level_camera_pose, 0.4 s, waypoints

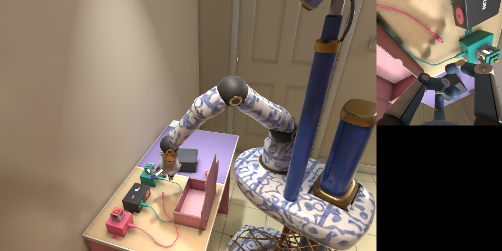R -119 779 841, -10 95 29, -29 -31 91, 31, tips 0 28 102, 18 11 132, -18 11 132. Base. Camera 892, -2 51 86, 100 4 0
R470695460490595529471469591031t500500500i500500500m500500500 B500500500

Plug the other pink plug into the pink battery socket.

R462711456490595530472469591031t500500501i500500501m500500501
